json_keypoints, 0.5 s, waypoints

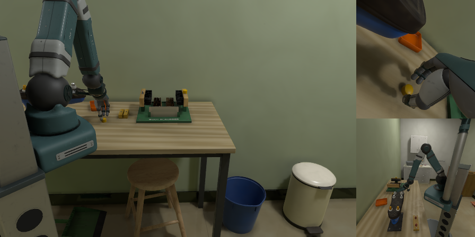R 397 275 33, 0 -1 -100, 79 61 -1, 38, tips 15 21 124, 21 73 126, 4 73 125. Base. Camera -233 -723 522, 70 59 -40, 65 -76 2
{"arm": {"points": [397.5, 276.2, 152.8, 374.5, 257.7, 33.0, 420.2, 293.0, 32.6], "thumb": [15.1, 20.6, 124.3], "index": [21.3, 73.3, 125.6], "middle": [3.8, 73.4, 125.3]}, "base": [0.0, 0.0, 0.000]}

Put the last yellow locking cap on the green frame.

{"arm": {"points": [397.8, 276.1, 138.0, 375.5, 258.7, 18.1, 419.7, 292.6, 17.9], "thumb": [15.1, 23.0, 124.3], "index": [21.3, 70.4, 125.6], "middle": [3.9, 70.9, 125.2]}, "base": [0.0, 0.0, -0.001]}
